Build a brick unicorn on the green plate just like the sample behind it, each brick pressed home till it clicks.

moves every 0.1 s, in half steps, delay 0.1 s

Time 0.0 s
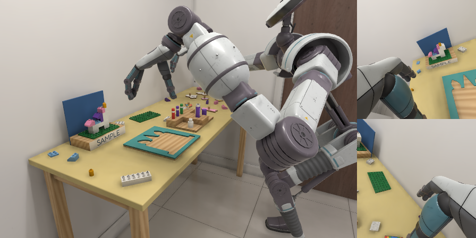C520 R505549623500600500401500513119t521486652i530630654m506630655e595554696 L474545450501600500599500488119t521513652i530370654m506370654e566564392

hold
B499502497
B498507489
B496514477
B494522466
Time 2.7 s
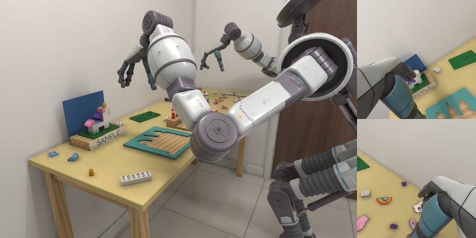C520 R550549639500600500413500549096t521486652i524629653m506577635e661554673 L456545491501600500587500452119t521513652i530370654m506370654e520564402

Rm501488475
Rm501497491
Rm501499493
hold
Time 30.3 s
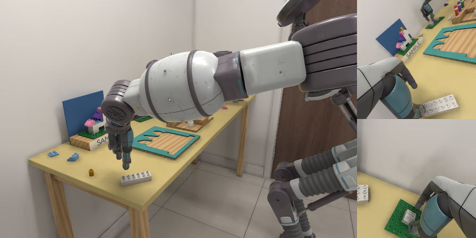C520 R445593572500600500427500569023t522528653i522589655m509555582e563535615 L453590418499600500549500413028t521475653i522408655m509446593e564504358

R593478562498528498500m500500507 L527536495501518496500
R593482562500530498500 L508526499
R593484562500530498500m500500503
R595486561500530498500e551500559 L500502498
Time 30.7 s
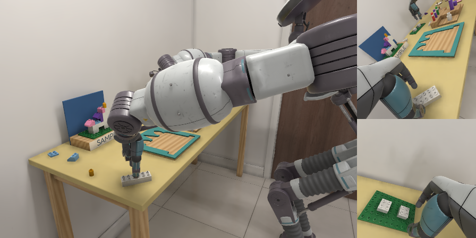C520 R463588584499600500442499581029t522524654i522592655m509555591e573533631 L460596416500600500535500406028t521475653i522408655m509446593e566505357

R597488563499530496500e555506558
R597492563499530496500e555488556
R595496563501530496500e557448556
R595496563500532498500e554416549
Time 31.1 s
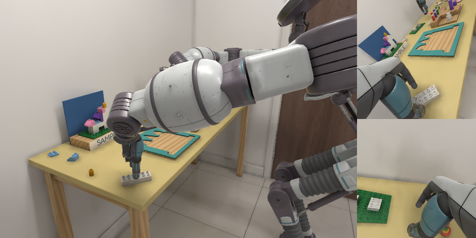C520 R481586596499600499459500591029t522524654i522592655m509555593e584532643 L460596416500600500535500406028t521475653i522408655m509446593e565505357

R597498563501532496500e557418546
R597500563501530496500e561422542
R597504563501530496500e564424538
R597504563500532498500e562442534
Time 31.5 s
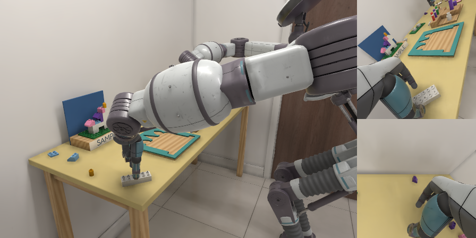C520 R500585609499600500479500598029t522524654i522592655m509555593e596517653 L460596416500600500535500406028t521475653i522408655m509446593e565505357

R597506563498532498500e563448530
R595510563498530498500e568466533 Le502504498
R595512565500530498500e569466531 Le502506498
R597516563501530496500e569474529
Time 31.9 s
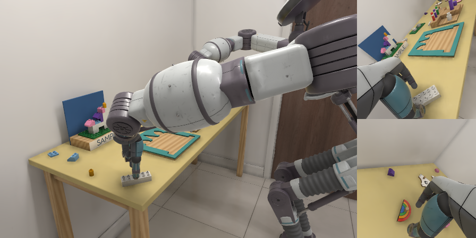C520 R519586622498600500500500600029t522524654i522592655m509555593e610506660 L460596416500600500535500406028t521475653i522408655m509446593e565505357

R593512562500530498500e571480529 Le500498500
R591518560498530498500
R586526553499526496500
R557528540500518498500
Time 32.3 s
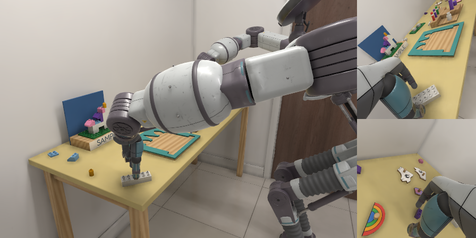C520 R538590634499600500520500598029t522524654i522592655m509555593e624504667 L460596416500600500535500406028t521475653i522408655m509446593e565506357

R532536520500510498500
R509528505
hold
hold
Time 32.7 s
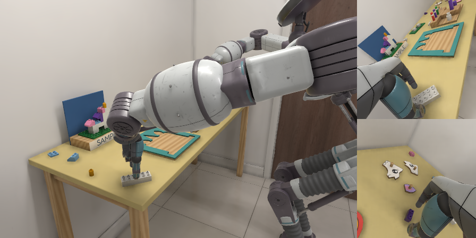C520 R546596639500600499529501596029t522524654i522592655m509555593e631508670 L460596416500600500535500406028t521475653i522408655m509446593e566506357

hold
hold
L503518504t500498500i500503500
L507536507t500495500i500505500m500500499
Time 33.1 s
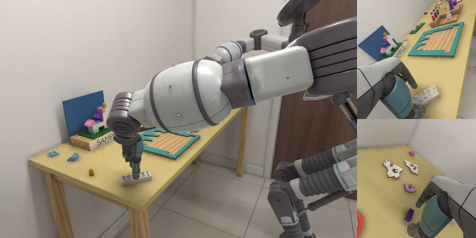C520 R546596639500600500529500596029t522524654i522592655m509555593e631508669 L460596416500600500535500406028t521475653i522408655m509446593e565506357

L507546507t500499500i500501500m500499500
L504538502t500497500i500503500m500499500
L502522500t500501500i500499500m500500501
L500508500i500501500
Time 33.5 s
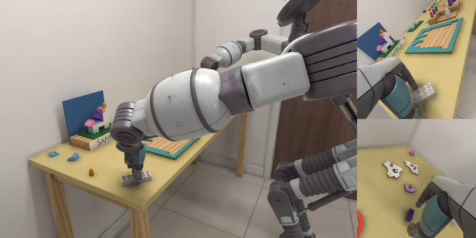C520 R546596639500600500529500596029t522524654i522592655m509555593e631508669 L461603417500600500535500406024t522472653i522411655m509445593e564508357

Li500499500
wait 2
Lt500498500i500504500
Lt500496500i500505500
Li501505500
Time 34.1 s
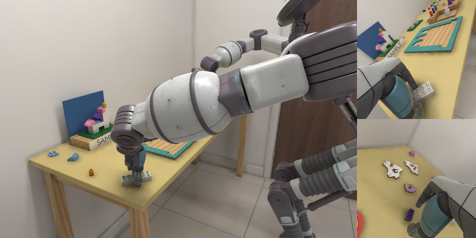C520 R546596639500600500529500596029t522524654i522592655m509555593e631508669 L461604417500600500535500406022t522472653i522413655m509446593e564508357

Lt500497500i501505500
Lt500497500i501505500
Li500505500
Lt500501500i500501500
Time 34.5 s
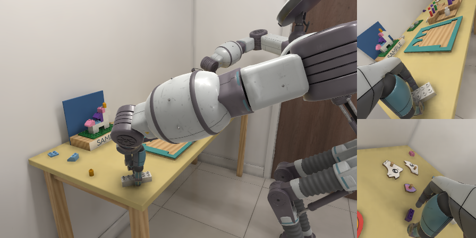C520 R546596639500600500529500596029t522524654i522592655m509555593e631508669 L461604417500600500535500406016t522469653i523419655m509446593e564508357

Lt500496499i500505498m500500498
Lt500490498i501510497m500501496
Lt501486497i502513496
L500484500m500500496
L500456502i502512497m500500496
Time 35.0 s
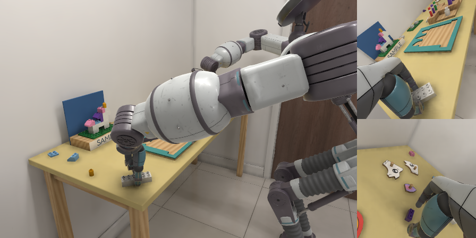C520 R546596639500600500529500596029t522524654i522592655m509555593e631508669 L461604417500600500535500406014t521468653i523421654m509446590e564508357

L499438524m500500496
L496438562500496500500m500500496
L494448596500492500500m500500496
L492458610500490500500
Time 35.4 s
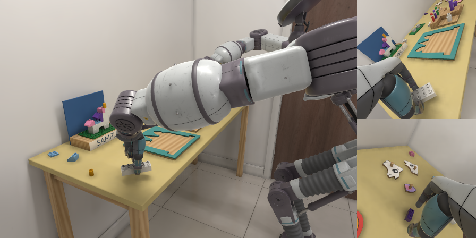C520 R546596639500600500529500596029t522524654i522592655m509555593e631508669 L461594422500600500536500407014t521468653i524421654m509446585e565506357

L491466616500490500500m500500496
L491474618502490500500
L493480620502490500500
L492488622502488500500t502487497m500498498
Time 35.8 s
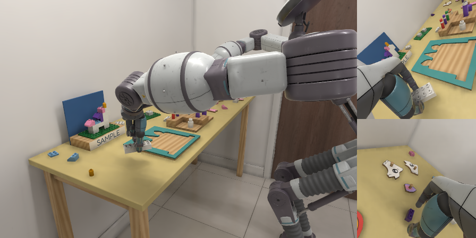C520 R546596639500600500529500596029t522524654i522592655m509555593e631508669 L458587445500600500542499409014t521467653i524421654m509446580e558511360

L490494622500488502500
L490498622500490502500
L490498622500490502500
L492500622502488500500
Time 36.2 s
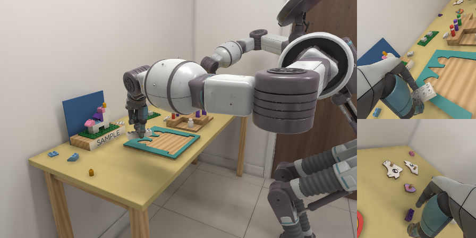C520 R546596639500600500529500596029t522524654i522592655m509555593e630508669 L456586469500600500549500413014t522467653i524421654m509444578e547529366

L492498622502488500500e432590574
L492500622500490502500e431578582
L492498624500490502500
L492500622500490502500
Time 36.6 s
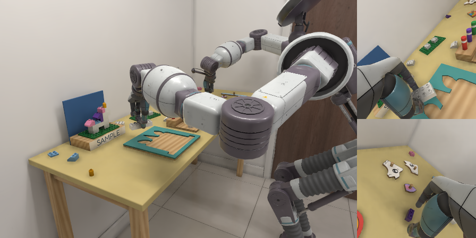C520 R546596639500600500529500596029t522524654i522592655m509555593e630508669 L454586493501600500556500417014t522467653i524421654m509444578e533548380

L490498622500490502500
L490500622500490502500
L492500622500488500500
L493502620500488500500e452530609
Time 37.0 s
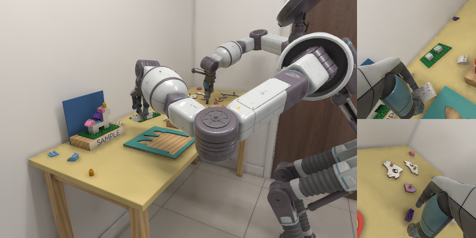C520 R546596639500600500529500596029t522524654i522592655m509555593e631508669 L452585518500600500562500421014t522467653i524421654m509444578e520560401

L493502620500490502500e456524609
L493504620500490502500e462522610
L493510620500490502500e467522613
L490510622502488502500e473520614
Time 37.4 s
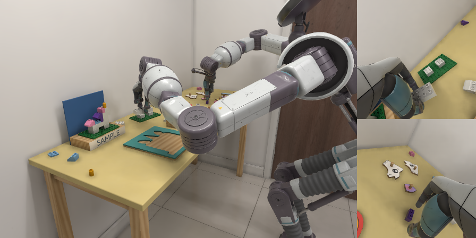C520 R546596639500600500529500596029t522524654i522592655m509555593e630508669 L450586542501600500568499426014t522467653i524421654m509444578e510566423

L491516618500490502500e478516612
L491520616500490502500e482512609
L492524596500492502500
L496532566502494502500
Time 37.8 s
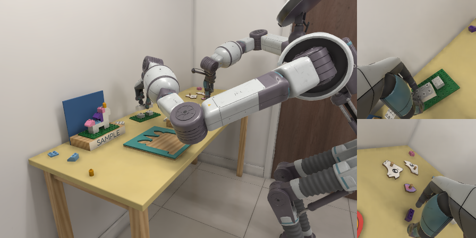C520 R546596639500600500529500596029t522524654i522592655m509555593e631508669 L448588566501600500573499432014t522467653i524421654m509444578e505569446

L498530532
hold
L498506500
hold
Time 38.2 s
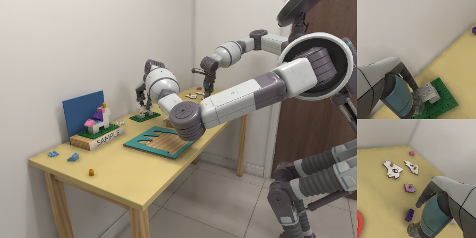C520 R546596639500600500529500596029t522524654i522592655m509555593e631508669 L447594576500600500575500434014t522467653i524421654m509444578e505571455

hold
L500508500500498500500
L500514502500496500500
L499520504500494500500
